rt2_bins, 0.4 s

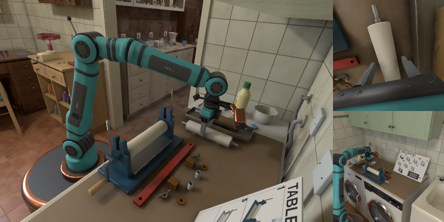R 770 -84 52, 0 0 -100, 48 87 0, 70. Base. Camera 626 -764 510, -6 87 -49, 99 10 7

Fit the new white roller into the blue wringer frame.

0 128 128 125 128 128 128 92 128 128 128
